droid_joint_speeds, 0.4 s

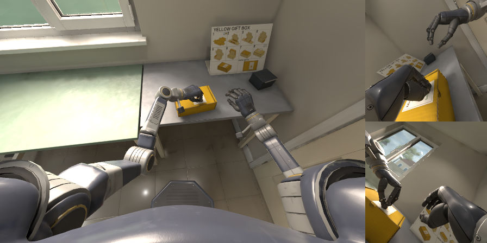R joints 94 41 -106 90 -5 29 37, 543 -235 161, 82 35 -45, 35 31 88, 18, tips 15 30 124, 21 63 126, 4 63 125, -12 64 122, -27 66 109. L joints -18 35 5 59 56 -56 -68, 594 -100 83, 22 -45 -86, -38 78 -51, 0, tips 15 -47 122, 21 -54 127, 4 -50 125, -13 -49 122, -28 -51 110. Torso joints 579. Base. Head 0 58. Camera 100 -1 646, 53 0 -85, 0 -100 0

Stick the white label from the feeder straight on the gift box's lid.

[0.01, 0.00, -0.01, 0.01, 0.00, 0.00, 0.00, 0.81, 0.000, 0.000, 0.000, 0.000, 0.000, 0.000, 0.000, 0.000, 0.000, 0.000, 0.000, 0.000, 0.000, 0.000, 0.000, 0.01, 0.02, -0.02, 0.10, -0.06, -0.06, 0.12, 1.00, -0.001, 0.003, 0.001, 0.000, -0.003, 0.001, 0.000, 0.000, 0.000, 0.000, -0.005, 0.000, 0.000, -0.005, 0.000, 0.000, 0.000, 0.000, 0.000, 0.00, 0.00]
